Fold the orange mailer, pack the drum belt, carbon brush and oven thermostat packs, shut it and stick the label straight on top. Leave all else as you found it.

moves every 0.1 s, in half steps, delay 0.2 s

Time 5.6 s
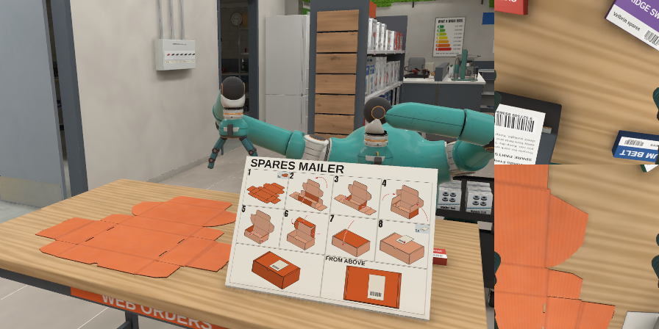C513 R490585591501600500597499475126t500425646i512574647m488574647e484560658 L583596538501600500403500524126t500575645i512426647m488426647e655551528

hold
R500496500 L500494500
R500484502e498492498 L500482502e496498497
R500468502e498476500 L500468502e494492497
R502456500498500500500e500460500 L500456500498500500500e496478501
R502448500e504450503 L502448500e495470505
R500450500e504448501 L500450500e497468506
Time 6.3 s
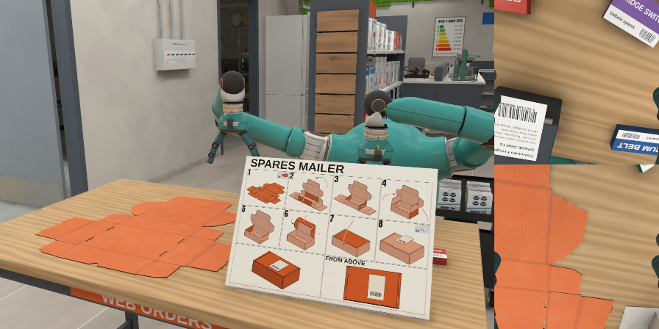C513 R490581592501600500597499475126t500425646i512574647m488574647e484558658 L583592538500600500403500524126t500575645i512426647m488426647e655550528

R500454500e502452500 L500454500e497468506
R500456500e502454500 L500456500e499466506
R500460500e502458500 L500460500e499466506
R500464500e500462500 L500464500e499468504
R500460500e500458500 L498460500e499466506
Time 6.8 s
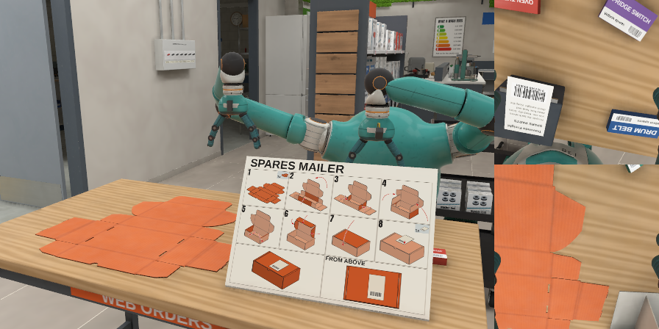C513 R490567592501600499597499475126t500425646i512574647m488574647e485545658 L583577538501600499403501524126t500575645i512426647m488426647e654540529

R500458500e500456500 L498458500e499464506
R500466498e498464500 L500468500e501468504
R498480498e498474500 L500484498e502482502
R498496498502500500500e500486500 L500498498502500500500
Re500498498
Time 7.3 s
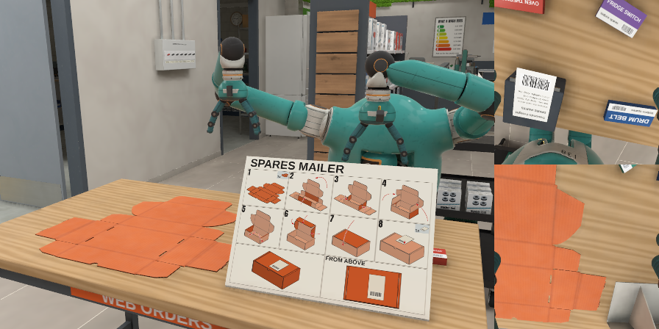C513 R490557592501600499597499475126t500425646i512574647m488574647e485534658 L583568538501600499403501524126t500575645i512426647m488426647e653531531

hold
hold
hold
hold
hold
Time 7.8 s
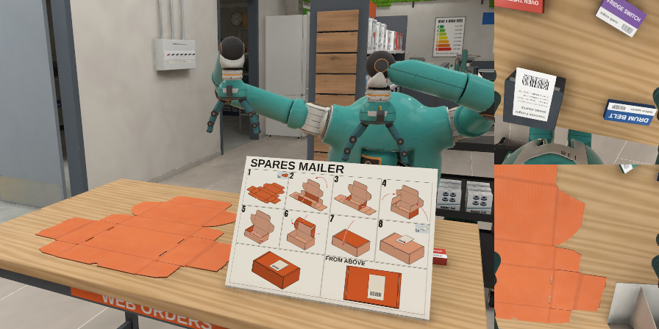C513 R490557591501600500597499475126t500425646i512574647m488574647e485532658 L583568538500600500403500524126t500575645i512426647m488426647e653531531

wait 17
B500499500
B499497499
L498500500 B499494499
B499492499
B499490499
B498489498
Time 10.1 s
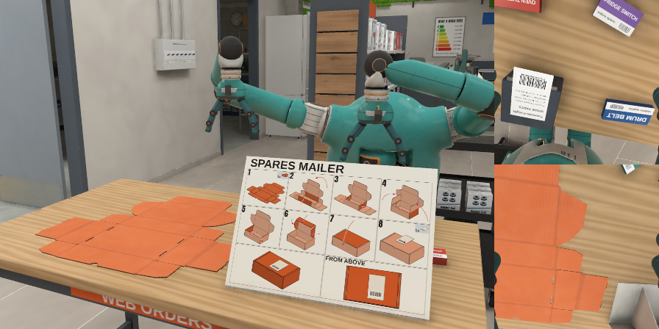C513 R489556592501600500597499475126t500425646i512574647m488574647e483532659 L581568538500600500403500524126t500575645i512426647m488426647e652531531

B498487498
B497485498
B497482497
B497481497
B497479497
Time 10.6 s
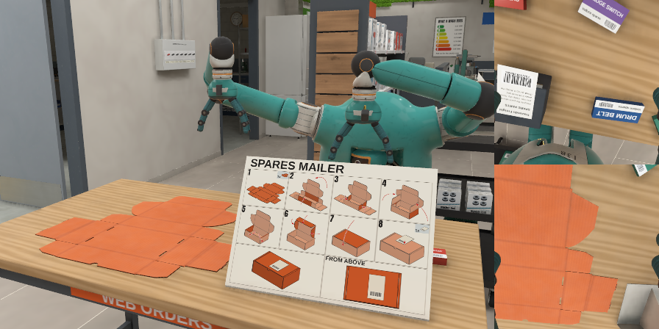C513 R481556596501600500597499474126t500425646i512574647m488574647e477532662 L573568542500600500403500525126t500575645i512426647m488426647e645531534

B496477496
B496476496
B496475496
B495473496
B495471495
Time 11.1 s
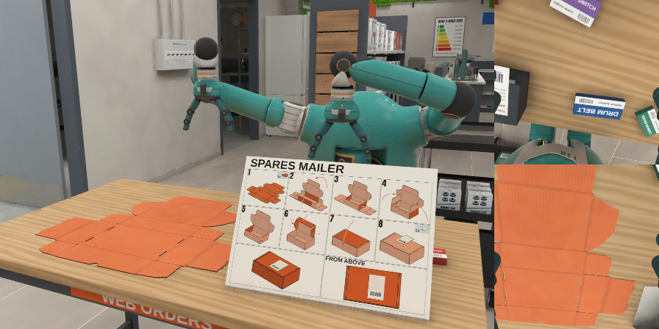C513 R470556603501600500596499473126t500425646i512574647m488574647e467532669 L562568547500600500404500526126t500575645i512426647m488426647e632531538

B495469495
B495468495
B494467495
B494466495
B494465494
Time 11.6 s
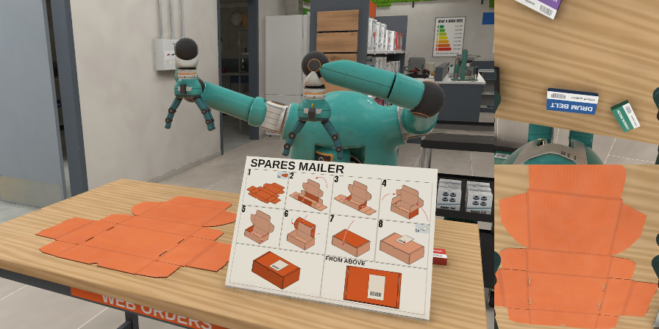C513 R453557613501600500596499471126t500425646i512574647m488574647e452532678 L543568555500600500404500528126t500575645i512426647m488426647e615531545

B494465494
B494464494
B494462494
B494461494
B493461494
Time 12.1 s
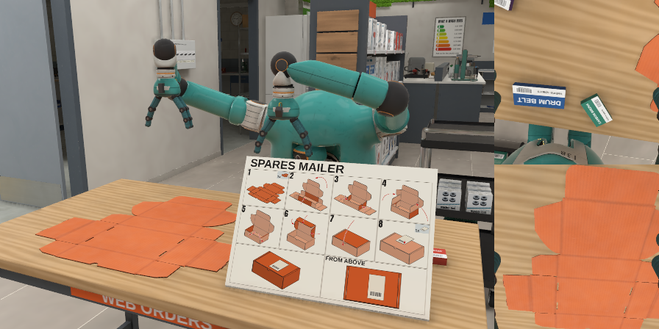C513 R434556625501600500595499469126t500425646i512574647m488574647e435532690 L523568565500600500405500531126t500575645i512426647m488426647e595531553

B493461494
B493461494
B493461494
B494460494
B494460493
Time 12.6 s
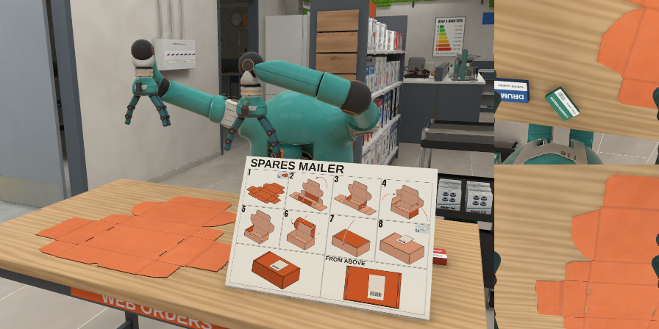C513 R413556639501600500594499467126t500425646i512574647m488574647e416532704 L501568577500600500406500533126t500575645i512426647m488426647e573531563

B493460493
B493461494
B493461494
B493461494
B494461494
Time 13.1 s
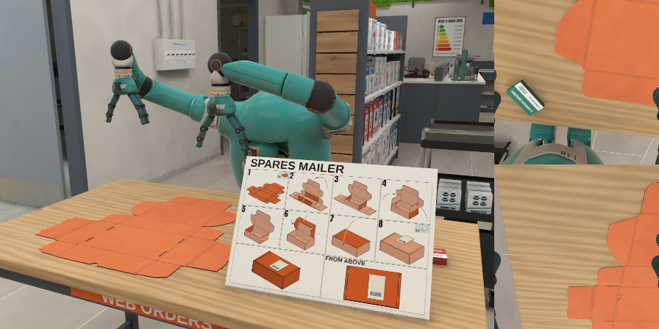C513 R395557651501600500594499465126t500425646i512574647m488574647e397532718 L481568588501600500406500535126t500575645i512426647m488426647e551531573

B494462494
B494463494
B494464494
B494464494
B494465495
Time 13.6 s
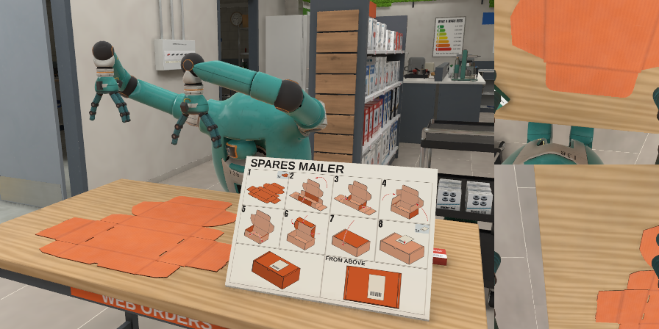C513 R375557665501600500593499463126t500425646i512574647m488574647e379532732 L460568600501600500407500537126t500575645i512426647m488426647e530531583

B494467495
B495468495
B495469495
B495471495
B495472495
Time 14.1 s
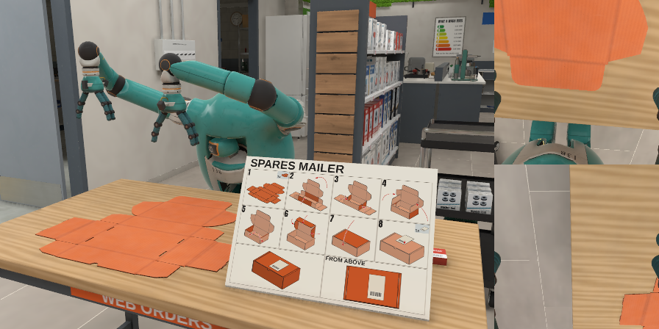C513 R359556678501600500592499461126t500425646i512574647m488574647e364532745 L442568611500600500408500539126t500575645i512426647m488426647e511531593

B496473496
B496475496
B496477496
B496478497
B497480497
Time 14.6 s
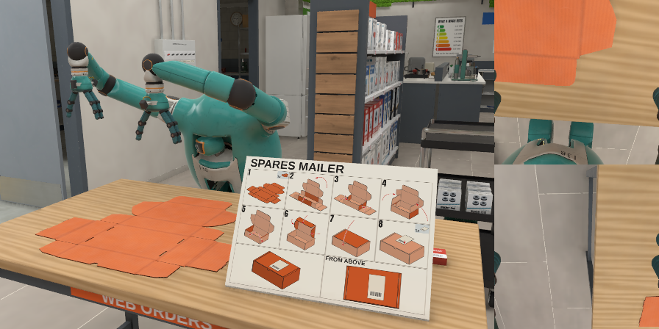C513 R344557690501600500591499459126t500425646i512574647m488574647e351532755 L426568621501600500409500541126t500575645i512426647m488426647e496531601

B497482497
B497484497
B498486498
B498488498
B498489499
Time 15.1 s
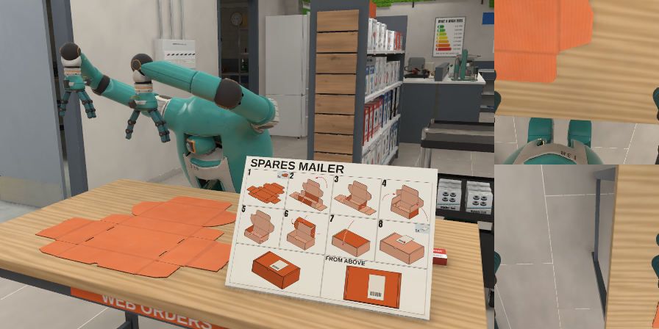C513 R335557697501600500591499458126t500425646i512574647m488574647e343532763 L416568627501600500409500542126t500575645i512426647m488426647e485531607

B499491499
B499494499
B499496499
hold
hold
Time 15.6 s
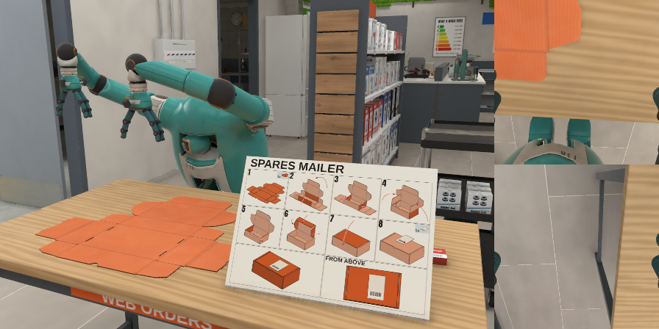C513 R331557701501600500590499457126t500425646i512574647m488574647e338532767 L412568630501600500409500542126t500575645i512426647m488426647e480531610

hold
hold
R500500498
R503502496498498498500
R508506491495498495500
R513508486493496495500
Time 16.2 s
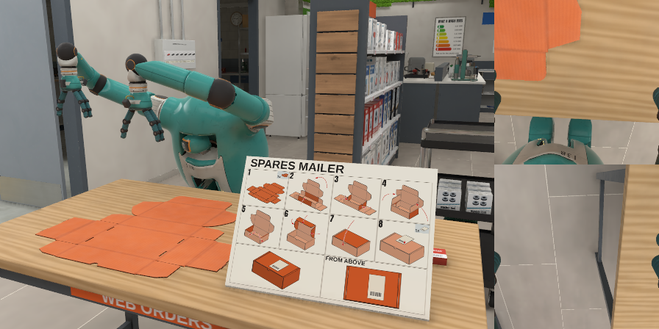C513 R331556701501600500590499457126t500425646i512574647m488574647e338532767 L412568630500600500409500542126t500575645i512426647m488426647e480531610

R518510481491494492500
R523512476490494488500
R526514472488494486500
R531514467485494485500e496512499
R537514464483492483500e496512499
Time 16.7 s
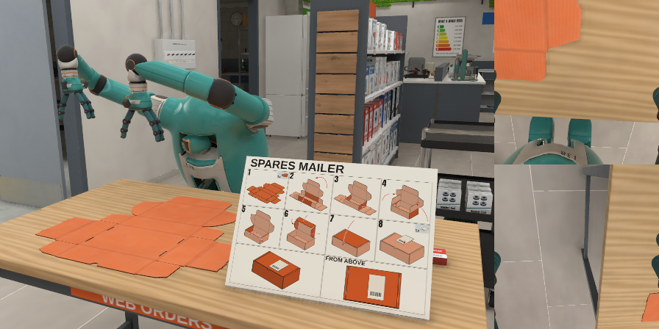C513 R334559697507600494592492461126t500425646i512574647m488574647e338533767 L412568631500600500409500542126t500575645i512426647m488426647e480531610

R544512461482492478500e496512499
R549512458480494474500
R553508455479494472500
R556504453477496469500e497512504
R560498450476498467500e496516501
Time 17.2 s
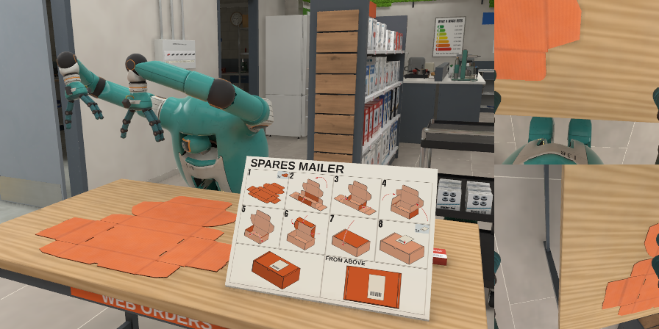C513 R345562687524595481591470470126t500425646i512574647m488574647e337536767 L412568631500600500409500542126t500575645i512426647m488426647e480531610

R563492449474500465500e496516501
R561486448475504461500e496518501
R559480448475506459500e496516501
R557474448476510455500e494520499
R551468446476514453500e494520499
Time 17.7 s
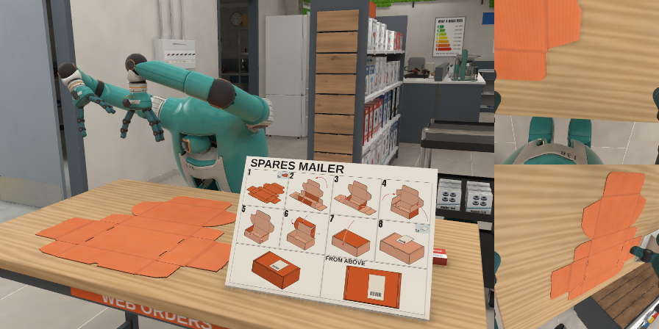C513 R363561671554574460574436482126t500425646i512574647m488574647e336539766 L412568631500600500409500542126t500575645i512426647m488426647e480531610

R539466446479518451500e496518501
R528466446481522450500e495522495
R517466444485526448500e494520497
R503468442490530447500e493522495
R491478441496534446500e493520493
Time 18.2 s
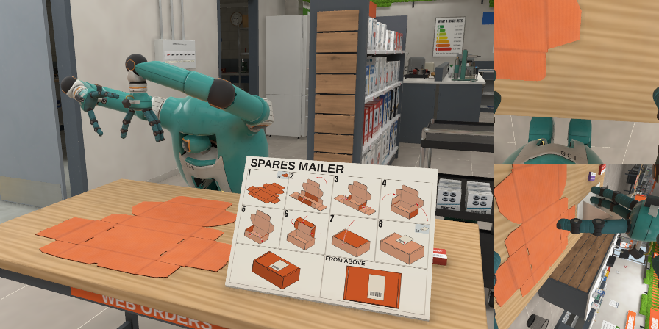C513 R376552655570535438537408490126t500425646i512574647m488574647e334544765 L412568631501600500409500542126t500575645i512426647m488426647e480531610

R478492443500538447500e493524493
R466508445506542448500
R457526447513544450500
R452546450521544453500
R449566458528546456500
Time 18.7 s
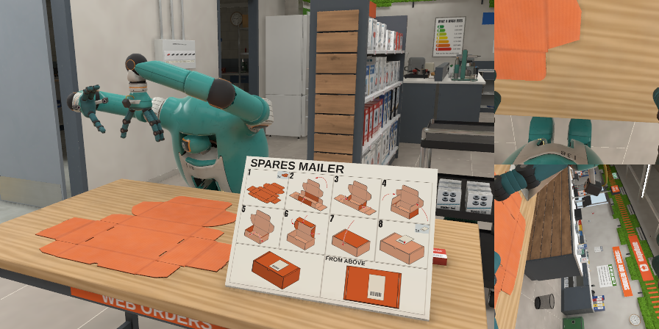C513 R371547639554502416485402488126t500425646i512574647m488574647e332549763 L412568631500600500409500542126t500575645i512426647m488426647e480531610

R449584466534546460500
R453596477539544465500e491522482
R460598486542542469500e492518480
R469592494541534477500e493512474
R478574498537528485500e491512474
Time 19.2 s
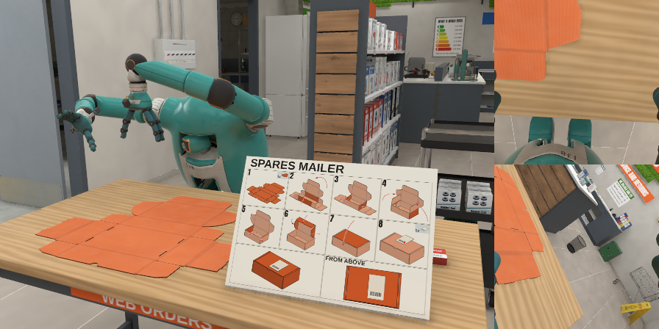C513 R357567629516514402442421479126t500425646i512574647m488574647e330555758 L412568631501600500409500542126t500575645i512426647m488426647e480531610

R486550499532520490500e491512472
R494542501530514491500e491510470
R500534500527510495500e492504468
R506528501529506497500e492504466 Le498502500
R511524504529502497500e494500464
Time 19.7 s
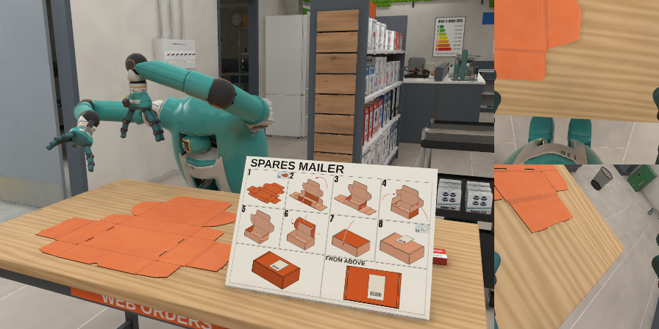C513 R351587629497545411425440472126t500425646i512574647m488574647e328559751 L412567631500600500409500542126t500575645i512426647m488426647e480531610

R517522507529500499500e494500464
R520524512529498499500e494502468
R524520515529494499500e496496467
R527514517531492500500e497490463
R529510520530490502500e496490465
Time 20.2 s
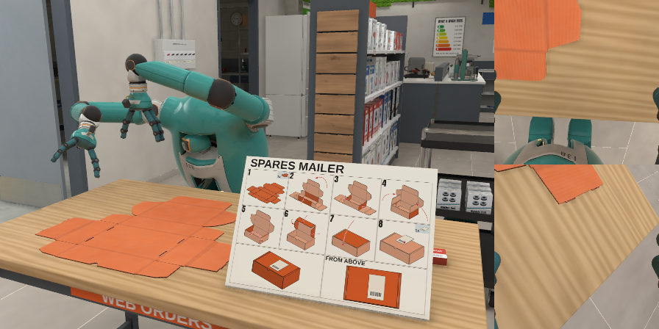C513 R355595631497568427423451458126t500425646i512574647m488574647e326560742 L412568631501600500409500542126t500575645i512426647m488426647e480531610

R528514524530488502500e498492465
R525508527528488503500e500488469
R525502529528486503500e499488471
R525500531528486503500e499486473
R523498531526486505500e501484472
